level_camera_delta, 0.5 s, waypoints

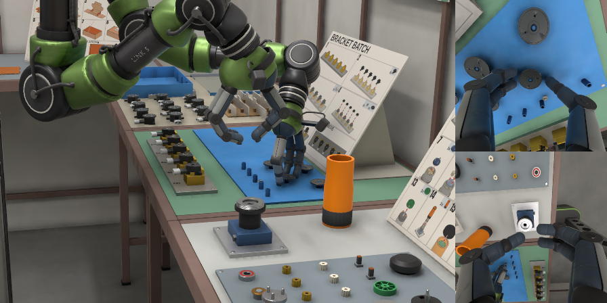R 35 321 1157, -1 100 0, -96 0 -27, 17, tips 0 -17 129, 12 16 130, -12 16 131. L 130 487 1509, 0 100 0, -44 0 -90, 46, tips 0 32 146, 12 -31 147, -12 -31 147. Base. Camera 1311, 0 28 96, 100 -2 0

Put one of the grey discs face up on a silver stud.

R500500500500500500501t500500500i500499501m500500500 L500500500500500500484t500492500i500507500m500507500 B500500500
